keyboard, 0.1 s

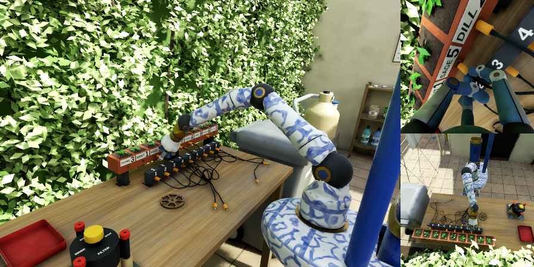R -164 496 1098, -47 80 38, 62 61 -50, 17, tips 0 29 102, 9 5 143, -8 6 143. Base. Camera 602, 1 32 95, 100 -4 0

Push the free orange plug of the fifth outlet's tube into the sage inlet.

> a1 r1 w1 i1 j1 x15
